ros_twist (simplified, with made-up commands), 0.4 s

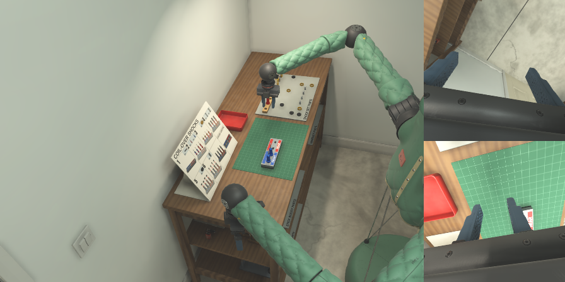R 647 -573 161, 0 1 -100, -94 33 0, 40. L 821 257 231, 0 0 -100, 0 100 0, 110. Base. Camera 755 1018 1395, 10 -73 -67, -99 -3 -12

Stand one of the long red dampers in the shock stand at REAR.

right_twist: {linear: {x: -0.011, y: -0.229, z: 0.002}, angular: {x: 0.01, y: -0.02, z: 0.01}}
right_gripper: {position: 0.043}
left_twist: {linear: {x: 0.000, y: 0.000, z: 0.000}, angular: {x: 0.00, y: 0.00, z: 0.00}}
left_gripper: {position: 0.110}
cmd_vel: {linear: {x: 0.000, y: 0.000}, angular: {z: 0.000}}
